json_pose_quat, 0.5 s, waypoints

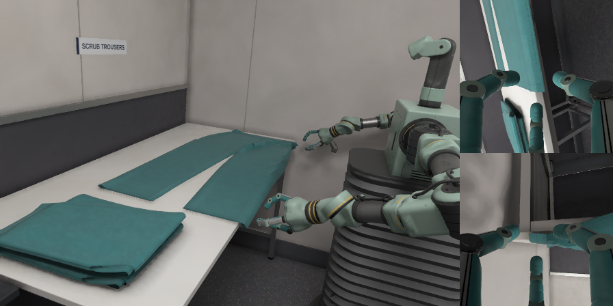R 424 -616 813, 76 -20 -62, 52 75 40, 48, tips 0 -32 147, 28 16 147, -28 16 147. L 424 339 831, 80 -36 -48, -58 -29 -76, 48, tips 0 32 147, 28 -16 147, -28 -16 147. Base. Camera 269 1210 1299, 30 -90 -31, -94 -34 8
{"right": {"position": [0.424, -0.616, 0.813], "rotation": [0.434, 0.346, 0.830, 0.058], "gripper": 0.048, "thumb": [0.000, -0.032, 0.147], "index": [0.028, 0.016, 0.147], "middle": [-0.028, 0.016, 0.147]}, "left": {"position": [0.424, 0.339, 0.831], "rotation": [0.157, -0.641, 0.573, -0.486], "gripper": 0.048, "thumb": [0.000, 0.032, 0.147], "index": [0.028, -0.016, 0.147], "middle": [-0.028, -0.016, 0.147]}, "base": [0.000, 0.000, 0.000]}

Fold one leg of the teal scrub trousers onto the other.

{"right": {"index": [0.027, 0.017, 0.147]}, "left": {"position": [0.418, 0.353, 0.809], "rotation": [0.058, -0.783, 0.407, -0.467]}}
